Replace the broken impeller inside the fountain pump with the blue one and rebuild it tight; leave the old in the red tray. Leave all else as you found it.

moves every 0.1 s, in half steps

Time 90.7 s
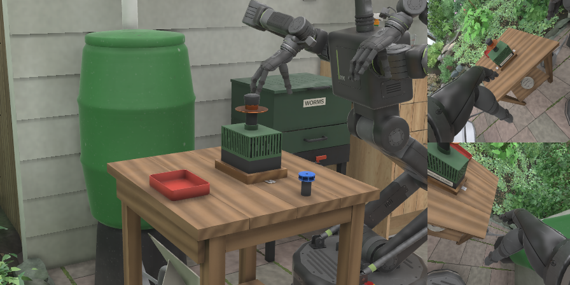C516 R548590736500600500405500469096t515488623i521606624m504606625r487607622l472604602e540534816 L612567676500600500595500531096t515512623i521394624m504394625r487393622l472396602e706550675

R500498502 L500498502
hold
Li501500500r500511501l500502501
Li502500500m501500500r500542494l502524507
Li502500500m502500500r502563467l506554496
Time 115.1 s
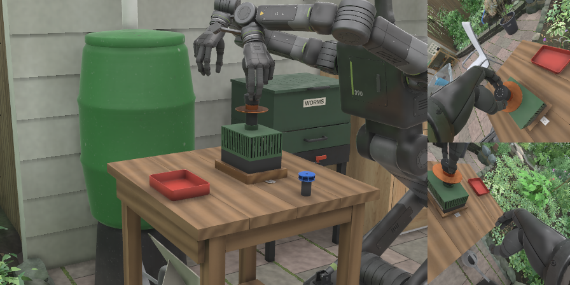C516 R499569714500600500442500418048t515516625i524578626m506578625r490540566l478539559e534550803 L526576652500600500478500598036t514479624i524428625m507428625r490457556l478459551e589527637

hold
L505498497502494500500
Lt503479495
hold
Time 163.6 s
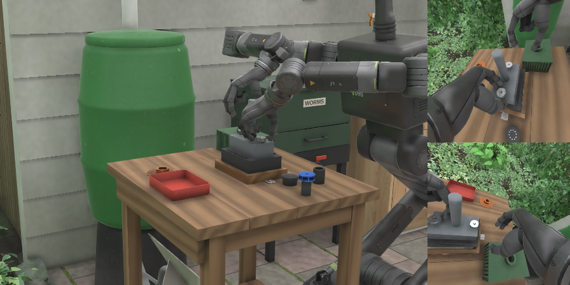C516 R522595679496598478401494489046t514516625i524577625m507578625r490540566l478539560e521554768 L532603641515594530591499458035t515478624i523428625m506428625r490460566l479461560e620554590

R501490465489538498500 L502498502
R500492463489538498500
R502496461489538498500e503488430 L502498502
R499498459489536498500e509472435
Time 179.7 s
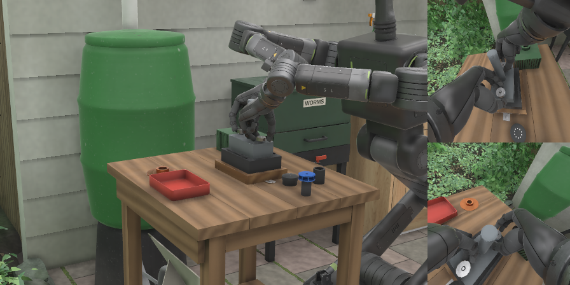C516 R521603662480594472419500559030t515525624i523569626m506569625r490540566l478539559e526546733 L532603641520594528581500442029t515476624i524432625m506431625r490460566l479461559e616561592

hold
hold
L500498502
hold
Rt500501500i500498500m500499500 L500498502t500499500i500501500m500501500
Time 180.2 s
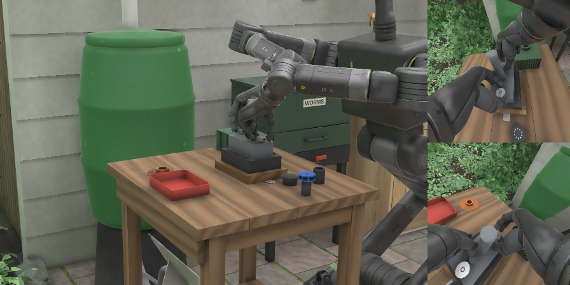C516 R521603662480594472419500559030t515525624i523569626m506569625r490540566l478539559e526546733 L532603641520594528581500442029t515476624i524432625m506431625r490460566l479461559e616561592

Rt500505500i500494500m500495500 Lt500495500i500505500m500505500
R500498500
R500498500500498500500t500505500i500494500m500495500 L500498502t500496500i500505500m500499500
Rt501500500i500495500m500495500 L500498502498498500500t500496500i499500500
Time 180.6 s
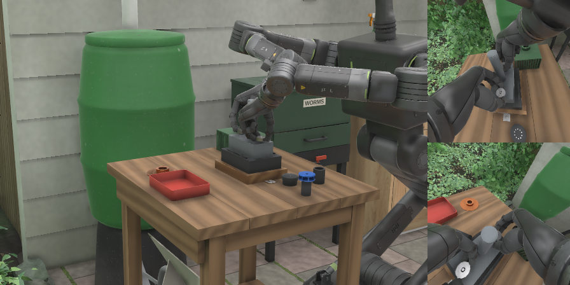C516 R520603662480594472419500558020t514529625i524563626m506565626r490540566l478539559e526546733 L532603641520594528581500442022t515472625i524436626m506433625r490460566l479461559e615561592

R500498502500492500500t501504499i500497499m500498499 L500498502498490500500t500496499i499502499m500503499
R500498502500482500500t501511497i499495498m500496498r500501498l501500498 L502498502500480502500t501489497i499505498m500508498r500500497l500500498
R500498502500464500500t501517495i499493497m499494497r500500497 L502498502500466500500t501483495i499508498m500510497
R498498502500450500500t501516495i499492497m499493497r500500497l501501497e487492554 L504498499500452500500r500500497l501500497e535470484
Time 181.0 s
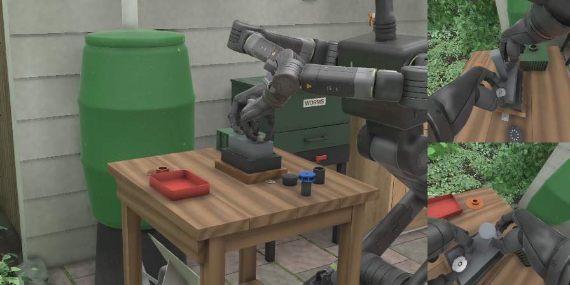C516 R520603662485594470410500544018t515531624i524562625m506564625r490540564l479539557e525546737 L532603641515594531590500456018t515470624i524437625m506437625r490460563l479461558e619560590

R497498505500438500500t501516495i499491497m500491497r500500497 L504498501498438500500t502483495i499508498r500500497
R497498505500432498500r500500497l501500498 L504498501498430500500t502484495r500500497l501499497
R497498503500428498500m500492497r500500497l500500498e486508587 L505498503500426500500t501489497i499506499m500504499r500500497
R497498503498428500500l500500498 L505498503502428500500t501488496i499506498m500505498r500500497l500500498
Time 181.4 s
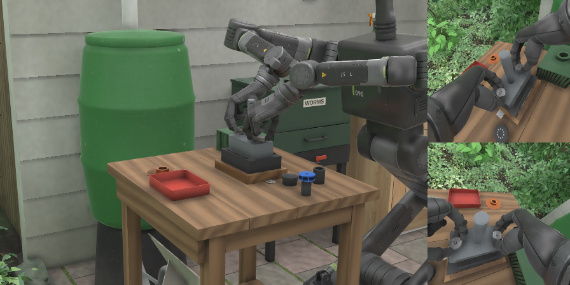C516 R520603662501594466400500499017t515530624i524562625m506563625r490540560l479540554e522546751 L532603641500594534600500501018t515470624i524437625m507437625r490460560l479460554e626550588

R496498501498426500500r500501497l500500498 L505498503502428500500r500499497l500500498e503478503
R496498501500424500500 L505498503500424500500t503487496m499506498l500500498
R498498500500420498500r500501498l500501498e502512565 L505498503500418500500t503486496i499507498m499507498l500499498
R498498500500420498500 L503498503500418502500t503484496i498508498m499508498r499499499
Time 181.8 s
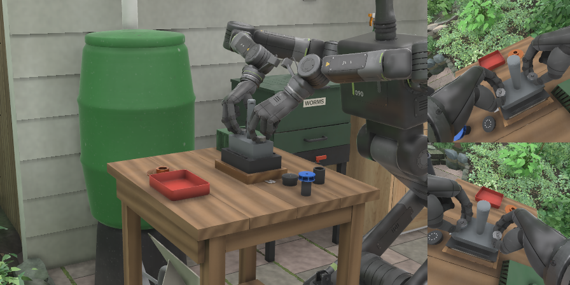C516 R520603662518594471414501449017t515530624i524562625m506563625r490541558l478541552e521548766 L533603641483594530586500550018t514470624i524437625m506437625r490459557l479460552e624546589

R498498498500418500500 L503496503500416500500t503484495m500508497r499499499l500499499
R498498498498422500500r500501499l500501499 L503496503500420500500l500499499
R498498498498424500500 L503498503500422500500m500507497r500499499e430486548
R499498496498424500500 L503498503500422500500
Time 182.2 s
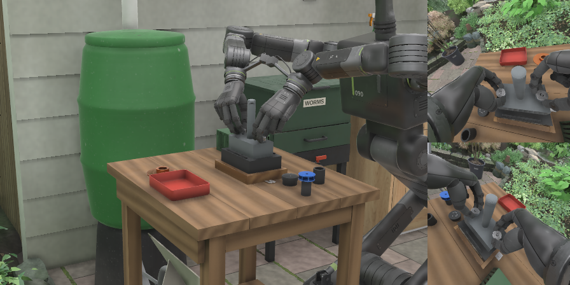C516 R520603662529594482446500416017t516530624i524562625m506563625r490542557l478542551e521552771 L533603641471594519554500584018t514470624i523437625m506437625r490458556l478459551e613544596

R499498496500422500500t500516495r500501499 L501498504500422498500e425488563
R501498496500426500500 L501498504500426498500e434480565
R501498496500434500500 L501498504500434498500
R503496497500446500500 L503498503500446500500
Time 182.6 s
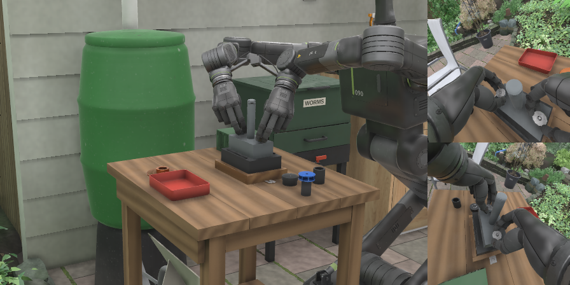C516 R520603662534594499496500400017t516530624i524562625m506563625r490543556l478542551e520560764 L533603642465594501503500600018t514470624i523438625m506437625r490458556l478459551e601540608

R503498497500460500500 L502498502500460500500
R503496497500476500500 L502498500500476500500
hold
Lt504483495r500499499
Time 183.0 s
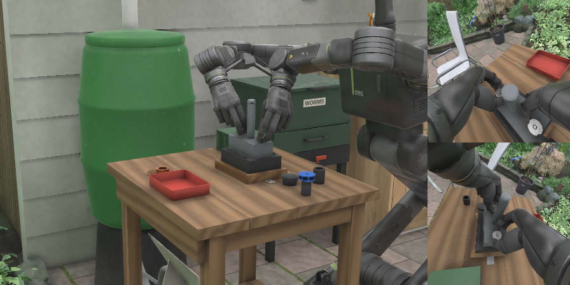C516 R520603662534594503511500401017t515530624i524562625m506563625r490543556l478542551e520563759 L533603642465594496489501599018t514470624i523438625m506437625r490458556l478459551e596542612

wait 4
R503496497
hold
hold
Rt499514496i499494498m500495498 Lt504486496i499506498m500506498
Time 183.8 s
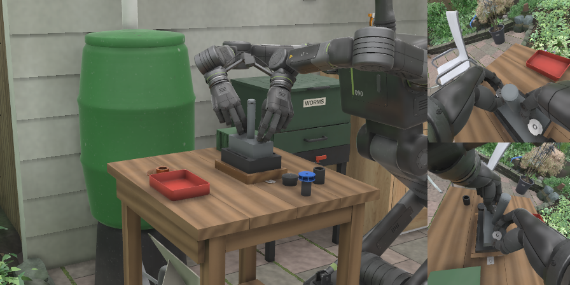C516 R520603662534594504511500401017t515530624i524561625m506563625r490543556l478542551e520563759 L533603642465594496489501599018t515470624i523438625m506437625r490457556l478459551e596542612

R503496497500502500500t500505499i500498500m500498500 L502498500502504500500t501495499i500502499m500502499
R503496497500512500500t500499500i500501500m500501500 L502498498502512500500t500501500i500499500m500499500
R504498499500524500500m500501500 L502498498500524500500t500501500i500499500m500499500
R502498502500540500500t501499500i500502500m500502500e502478536 L502498498500540500500t500502500i500498500m500498500e529492471
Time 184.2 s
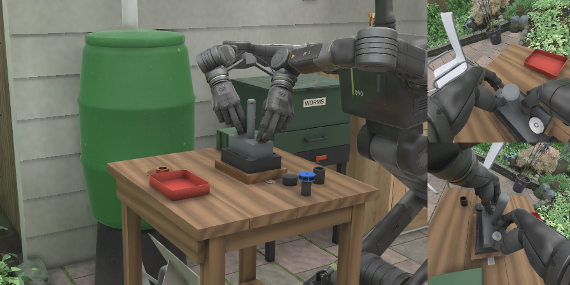C516 R520603662534594501503500400021t514527625i524562625m506564625r490543556l478542551e520562760 L532603642466594499497500600021t514472624i523436625m506436625r490457556l478459551e598541610

R503498503500554502500t501499500i500503500m500503500 L502498498500554500500t500502500i500498500m500498500
R503498503500566502500t501498500i500504500m500503500 L503498495500566500500t500503500i500497500m500497500
R505498505500574500500 L503498495500574500500t500502500m500497500e562504446
R505498505500576500500t500499500i500503500m500502500r500500503l501498502 L501498496500574500500i500498500m500498500r500501501l500500501
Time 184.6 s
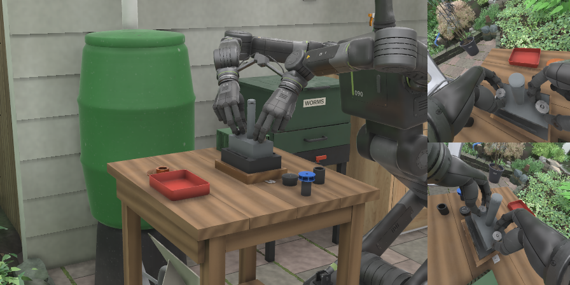C516 R520603662532594489468500405026t515526625i524565625m506567625r490543556l478542551e521554769 L532603641468594511532500595026t514475624i523433625m506433625r490457556l478459551e608541601

R507498505500574500500l501498503e506468511 L501496496500572500500i500498500r500502504l500501503
R505498503500574500500i500502500r500499503l501497503 L499498496500574500500r500503505l501503504
R502498502500578498500r500497504l500499505 L499498496500578500500r500501506l501502505e565516458
R502498502500582500500r500497504 L497498497502580500500
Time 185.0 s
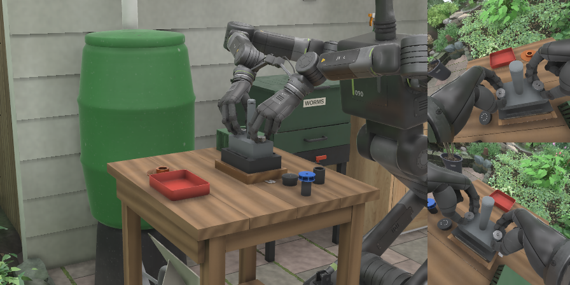C516 R520603662522594474422500438028t515525624i524568625m506568625r490541560l479539555e522548769 L532603641479594526579500562029t514475624i524431625m506432625r490460561l479461555e621544592

R504496501498584500500 L500498498502582500500r500500502
R506496501498580500500r500500502l500500502 L498498498502580500500t501500500r500500502l500500502
R506496499500576500500r500500502 L496498499500574502500r500500502
R506500501502574500500 L494498499500572502500r500500502l500500502
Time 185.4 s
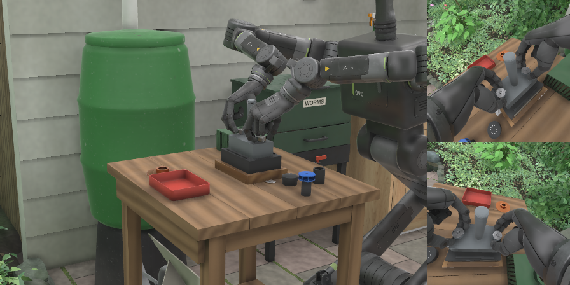C516 R520603662504594465401500487028t515525625i524568625m506568625r490540564l478539559e522546758 L532603641496594534599499513029t515475624i524431625m506432625r490460564l479461558e626548588

R506500501502576500500r500500502l501500501e511488410 L496498501500574502500r500500502e479560498
R506500501500574500500e518478412 L498498502500576500500
R506498499500570500500r500501501 L501498504500572500500
R504498501502562500500 L499496506500564502500
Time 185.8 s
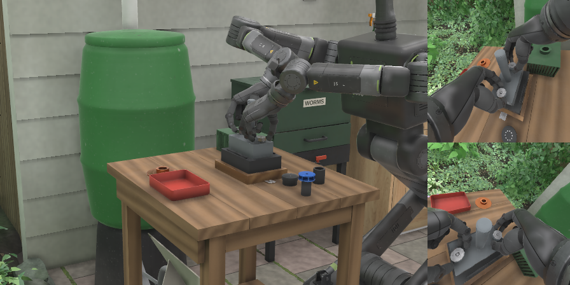C516 R521603662487594468407500536029t515525625i524568625m506569625r490540566l479539560e525543741 L532603641513594532593499464029t515475624i524431625m506432625r490460566l478461559e621558589

R504498501502548500500 L499498506500550502500
R502498502500534500500e512502461 L499498504500536502500
R502498502500518500500
L503498503498506500500
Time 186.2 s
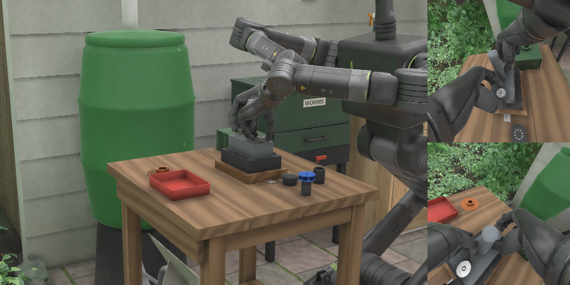C516 R521603662480594472419500559029t515525625i524568625m506569625r490540566l479539560e527543732 L532603641520594528581501441029t515475624i524431625m506432625r490460566l478461559e616562592

hold
hold
hold
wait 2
R499500504
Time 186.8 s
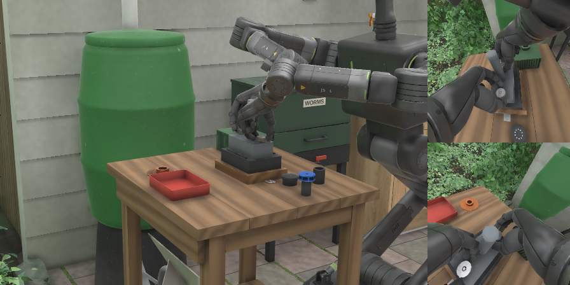C516 R521603662480594473419500559029t515525625i524568625m506569625r490540566l479539560e527543732 L532603641520594528581500441029t515475624i524431625m506432625r490460566l478461559e615562592

hold
R499500504
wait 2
Rt500501500
Rt500506500i500496500m500496500 L500496500500498500500t500496500i500505500m500504500
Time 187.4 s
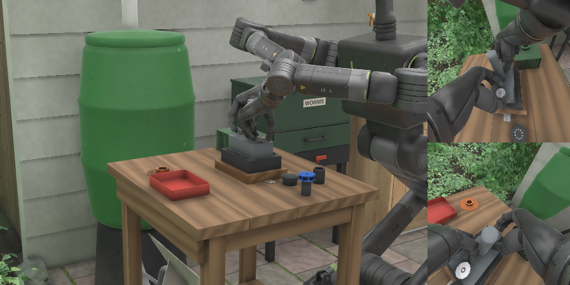C516 R520603662480594473419500559028t515525625i524568625m506569625r490540566l479539560e527544733 L532603641520594528581500441029t515475624i524431625m506432625r490460566l478461559e615562592

R500496502498498500500
Rt500505500i500496500m500496500 Lt500496500i500505500m500504500
R501498504500496500500t500499499i500496500m500496500 L502498502500498500500t500496500i500505500m500504500
R501498504500490500500i500496500m500501500 L502498502500490500500t500501500i500501500m500505500
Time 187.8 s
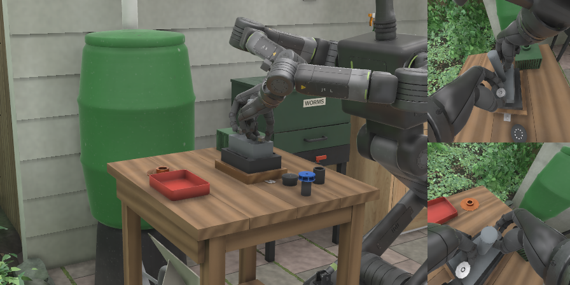C516 R520603662480594472419500558021t515529625i524564625m506565625r490540566l479539560e526544733 L532603641520594528581500442021t515472624i524436626m506436625r490460566l478461559e616562592

R500498502500480500500t500505499i499500500m500499500 L502498502500480500500t500496499i500502499m500501499
R500498502500466500500t500513498i499498499m500497499r500500498l500500498 L504498501500464500500t501489497i499505498m500503498r500500498l501499498
R499498504500452500500t501518496i499495498m500493498r500500497l500500497 L504498501500452500500t502482495i499507498m500506497r500500497
R497498505500440500500i499493498m500493497l501500497e484496569 L504498501500440500500i499507498m499507497l501500497e539460483
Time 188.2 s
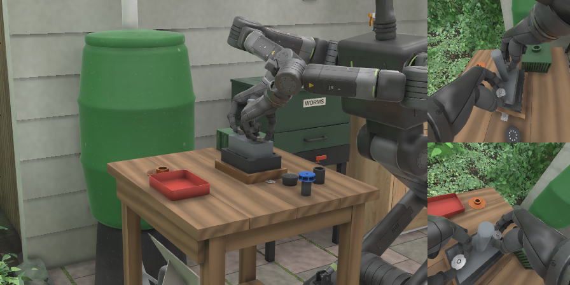C516 R520603662487594469408500539019t516530624i524564625m506564625r491540564l479539558e525543740 L532603641513594532592500461018t515470624i524437625m507436625r490459564l479460558e621560589

R495498505500432500500t500516495i499492498m500492497r500500497l501501497 L504498501498432500500t501490498i499505499m499506498r500500497l500500498
R495498503500428500500t500517495r500500497 L504498501498428500500r500500497l500500498
R497498503498426500500l500500498e490512586 L504498501500426500500r500500497l500500498
R496498501498428500500r499500497l500500498 L504498501502428500500i499505498r500500497l501499498
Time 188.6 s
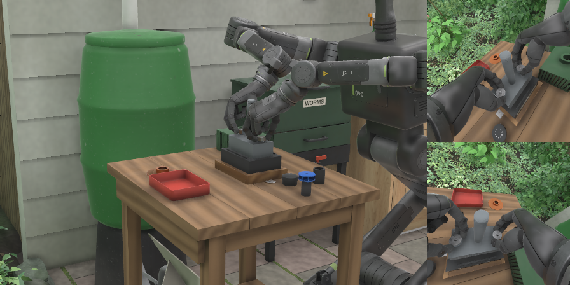C516 R520603662502594466400500493018t516531625i524563625m507564625r491540561l479540555e522544755 L532603641498594534600500507018t515470624i524437625m506436625r490460561l479460555e627549588

R496498501500426500500 L505498503500426500500
R496498501500428500500m499492497r500501497l500501498 L505500503500426500500t502488496i499506498r500499497l500499498
R496498501500426498500e502512549 L502498502500426500500t502489497
R496498499500426498500 L502498502500426500500t502488496m500507497l500499498
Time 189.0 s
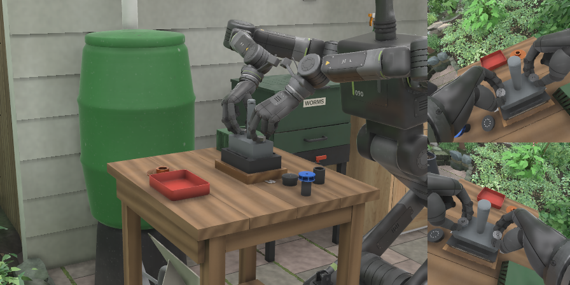C516 R520603663519594472416500446018t516531625i524563625m506564625r490541557l479540552e522547768 L533603641482594529584500554018t515470624i524437625m506436625r491459558l479459552e623544591

R496498499500426500500r499501499l500501499 L503498503500426500500t502486496i499507498r499499499l500499499
R498498498498428500500 L503498503500426500500t502484495m500507497r499499499
R497498497498428500500 L503498503500426500500t502483495i499508498m500508497e436484546
R497498497498428498500t499516495r500501499 L503498503500426500500r500499499
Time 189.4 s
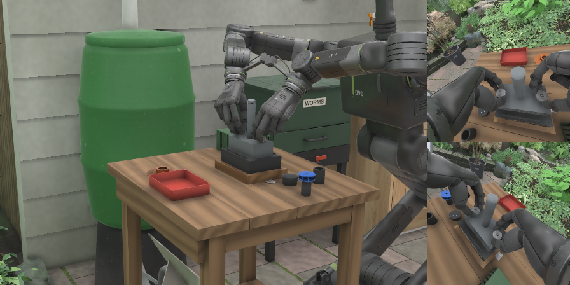C516 R520603663530594484452500412018t516531625i524563625m506564625r490542557l478541551e521552770 L532603641470594516548500588017t515470624i524438625m506437625r490458556l478458551e611542598

R499498496498428498500 L503498503500428500500
R499498496500434498500 L501498504500434500500e444496553
R501498496500442500500 L503498503500442500500
R501496496500454500500 L502498502500454500500
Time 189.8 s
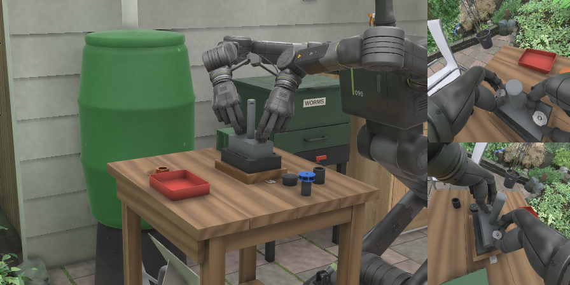C516 R520603663534594498495500400018t516531625i524563625m506564625r490542556l478541551e520560763 L532603642465594501504501600017t514470624i524439625m506437625r490457556l478458551e600541609

R501498496500466500500 L502498502502468500500
L502498500502482500500t503488497i499504499m500506498
R502498498500492500500 L502498500
hold
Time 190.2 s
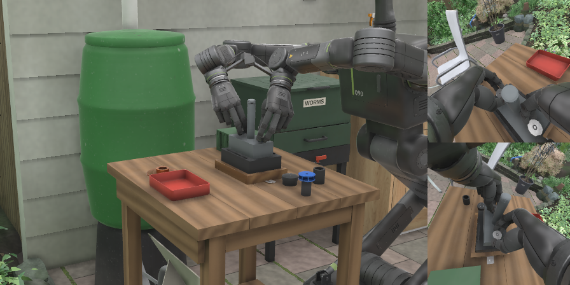C516 R520603663534594503511500401018t516531625i524563625m506564625r490542556l478541551e520562759 L533603642466594496489500599018t515470624i524438625m507437625r490457556l478458551e596542612

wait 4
L502498498
hold
Rt498517494m500493497r500501500
Lt504486496i499506498m499507497
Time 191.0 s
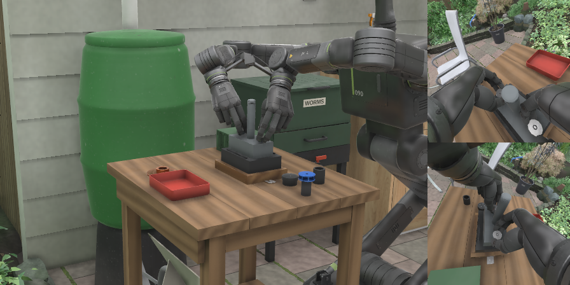C516 R520603663534594504511500401018t515531624i524563625m506564625r490543556l478541551e520562759 L533603642466594496489500599018t515471624i524438625m507437625r490457556l478458551e597542612

Lt504484496
Rt499512496i499495498m500494498 Lt503487497i499505499m500506498
Rt500504499i500498499m500498499 Lt501496499i500501500m500502500
R502498498500504500500t500499500i500501500m500501500 L502498498500502500500t500501500i500499500m500499500
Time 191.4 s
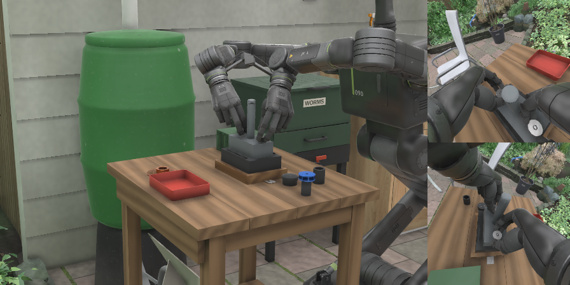C516 R520603662534594503511500401019t515529624i524563625m506565625r490543556l478541551e520562759 L533603641466594496489500599019t515472624i524438626m506437625r490457556l478458551e597542612

R502498500500514498500t500499500i500501500m500501500 L502498498500512500500t500501500i500498500m500498500
R502498502500524500500t500499500i500502500m500502500e501486522 L502498498500524500500t500501500i500498500m500497500
R502498502502540500500t500499500i500503500m500503500 L503498497500540500500t500502500i500497500m500497500
R503496503502554500500t500497500i500504500m500505500 L503498497500554500500t500503500i500496500m500496500e543490460
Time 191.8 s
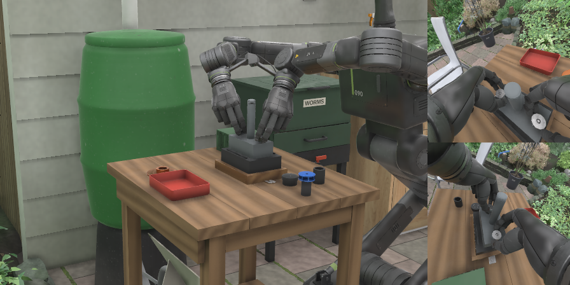C516 R519603662534594498495500400023t515528625i524565625m506566625r490543556l478541551e520560763 L532603641466594502504500600024t515474625i524436625m506434625r490457556l478458551e600542608

R505498503500564500500 L505498495500564500500t500503499
R505498505500570500500 L503498495500572500500r500500501
R505498503500572500500t500499500m499500500r500499502l500499501 L501498496500572500500t500499500i500498500r500502503l500500503
R505498503500572500500m500499500 L499498496500570502500t500499500r500502506l500501504e565514449
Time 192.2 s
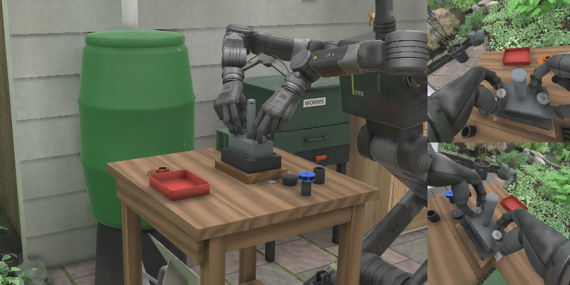C516 R520603663529594482446500416029t515525624i524568625m506570625r490542557l478541552e521551770 L532603641472594518554500584029t515476624i524432625m506431625r490459558l478458553e611542598

R505498503500574500500l500500501e503478497 L499498496500572502500r500501504l501503504
R505498503500578500500r500500501l500500501 L500498498500578500500l501502504
R504498501500582500500 L500498498500580500500r500500502l500501504
R504498501500584500500l501500501 L498498498502582500500
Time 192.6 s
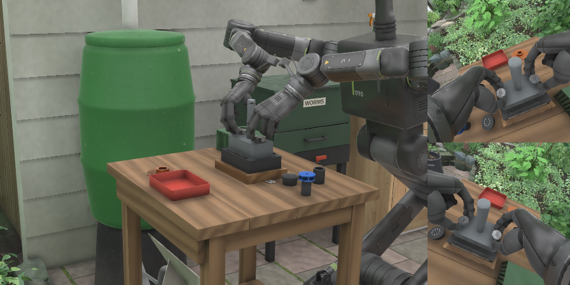C516 R520603663516594470411500454029t515525625i524568625m506569625r490542559l478541553e522547768 L533603641485594530589500545029t515475624i524431625m506431625r490459563l478461558e623545590

R504496501498580500500l501500501e500482433 L498498498502580500500r500500502l500500502e526514486
R504496501500576500500 L496496499500574500500r500500502
R504498501500574500500r500500502l500500502 L496496499500572502500r500500502
R506498501500576500500r500500503l500498503e511488410 L496498501500574502500r500500502e483566496
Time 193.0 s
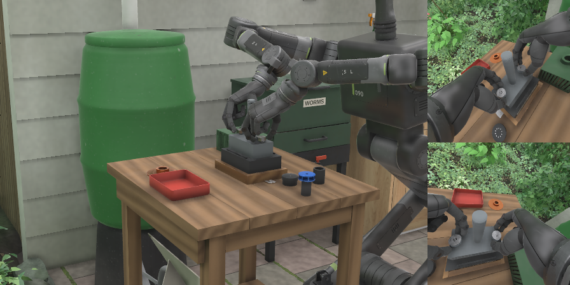C516 R520603663498594465400500505029t515525625i524568625m506569625r490542560l478540555e522544754 L532603641502594534600500496029t515475624i524431625m506431625r490459565l478461560e626549588

R506500499500574500500r500500503e517482408 L496498501500576500500
R506498499502570500500l501499503 L499498504500574500500
R504498499502564500500r500500502e521490424 L499498506500566502500
R504498501500550500500 L501498506500550502500
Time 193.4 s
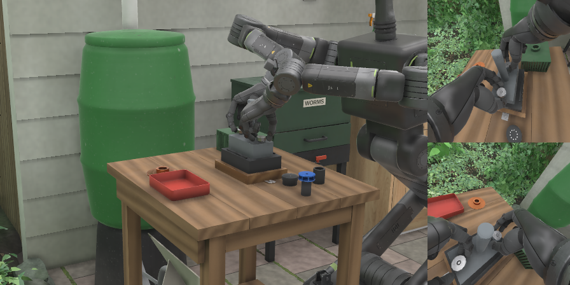C516 R520603662483594470413500549029t515525625i524568625m506569625r490542563l479539558e526542738 L532603641517594530587500451029t515475624i524431625m506431625r490459566l478461560e619560590

R504498501500534500500r500500502l500500502 L501496504500536502500
R503498503500518500500r500499501
R500498502r500499501
R500498502r500499501
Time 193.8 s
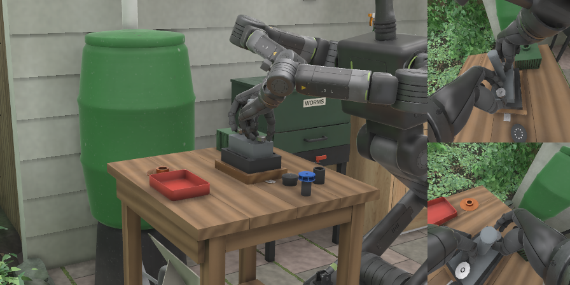C516 R520603662480594472419500559029t515525625i524568625m506569625r490541565l479539560e527542733 L532603641520594528581501442029t515475624i524431625m506431625r490459566l478461560e616562592

R502498502500500500500 L501498504498500500500
Rr500499501
R500498502t500501500 Lt500501500i500501500
Rt500505500i500496500m500495500 Lt500495500i500505500m500505500
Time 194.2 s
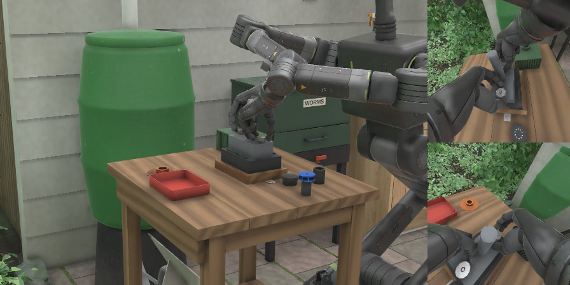C516 R520603662480594472419500559028t515525625i524568625m506569625r490540566l479539560e527542733 L532603641520594528581500442029t515475624i524432625m506431625r490459566l478461560e616562592

Rm500491500 Lt500491500i500505500
R500498502500498500500t500505500i500496500m500496500 Lt500494501i500506500m500505500
Rt499500500i500496500m500501500 L502498502500498500500t500502500i500503500m500501500
R500498502500492500500i500496500 L502498502500492500500t500496499i499503499m500503499r500500499l501500499
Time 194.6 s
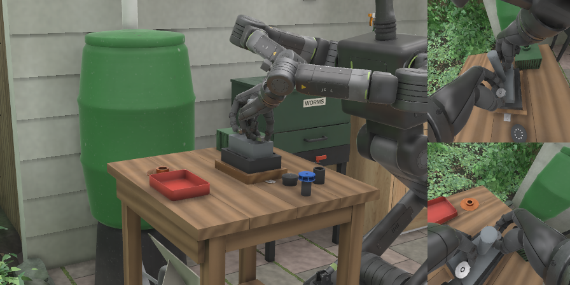C516 R520603662480594472418500558022t515528625i524563625m507565625r490540566l479539560e527542733 L532603641519594528582500442021t515472625i524437626m506435626r490459566l478461560e616562592

R500498502500482500500t500506498i499499499m500497499 L502500500500482500500t501488496i498505498m500506497r500500497l501500497
R500498502500468500500t501513497i499497499m500493499r500500498l500500498 L504498499500466498500t501484495i498508497m500508497
R501498504500452500500t501512497m500494499r500500497l501500497 L504498499500452498500r500500497l501500497
R497496505500438500500t501512497i499495499m499494498r500500497e484496571 L504498499498438500500t501485495i499509497m499509497r500500497e541460483
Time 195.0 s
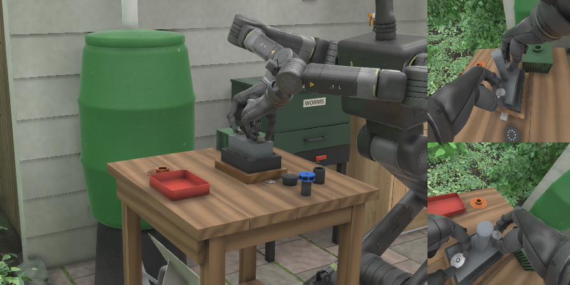C516 R520603662488594468407500536019t516530624i524564625m507564626r490540564l479539558e525542739 L532603641513594532593499464018t515469624i524437625m506436625r490460562l479461556e620560589

R497498503500428500500i499494498r500500497l501501497 L504498499498428500500l500500498
R497498503500426500500t500513496r500500497 L506498499500424500500r500500497l500500498
R496498501498426498500t500515496i499494498m500494498r500500497l500500498e490510586 L506498499500424500500l500500498
R496498501498424498500t500517495i499492498m500493497r500500497l500500498 L506498501500424500500t501485496r500499497l500499498e502482502
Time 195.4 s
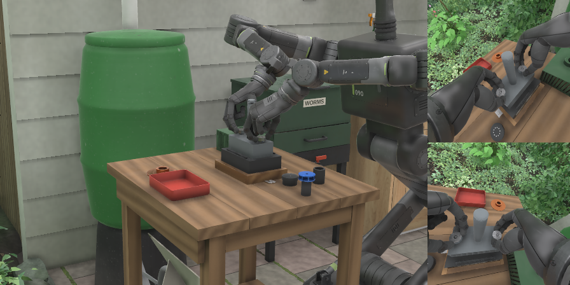C516 R520603662505594466401500486018t516530624i523563625m506563625r490540560l479539555e523543755 L532603641496594533599500514017t515469624i524438625m506436625r490460559l479461553e627550588

R496496501500422498500l500500498 L506498501500422500500
R498498500500420500500r500501498l500501498 L504498501500420500500
R498498498500418500500l500501498 L504498501500418500500r499499498l500499499
R498498498500420500500e500514531 L505498503500418502500
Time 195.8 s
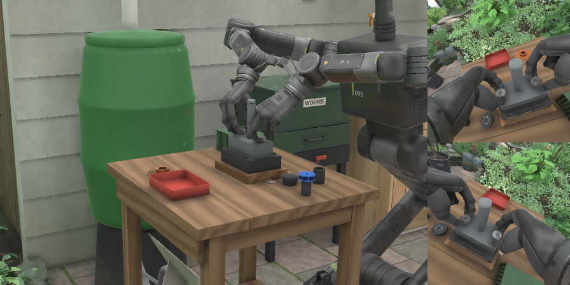C516 R520603663522594474423500436018t516530624i524563625m506563625r491541558l479540552e522546768 L532603641479594526578500563017t515470624i524438625m506437625r490458557l478459552e622548590

R497498497500424498500t499516495r499501499l500501499 L505498503500422502500
R499498496500428498500 L504498501500426500500e434480547
R499498496498428498500e489560486 L504498501500426498500
R499498496498424500500r500501499 L503498503500424498500e431478560
